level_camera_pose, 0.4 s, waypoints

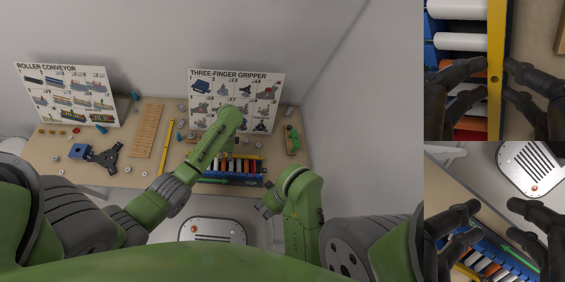R 194 654 106, 0 100 0, -77 0 -64, 26, tips 18 -21 146, 18 21 147, -18 21 146, -18 -21 146. L 56 753 333, -1 99 -11, 8 11 99, 14, tips 18 15 146, 18 -14 146, -18 -14 146, -18 15 146. Base. Camera 815, 0 88 47, 100 0 0
R548664277500600500423500436026t500500500i500500500m500500500r500500500 L514688333499599489508511599014t500500500i500500500m500500500r500500500 B500500500

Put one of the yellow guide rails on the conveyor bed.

Rm500499500r500501500 L514689333499599489508511599019t500502500i500497500m500497500r500502500
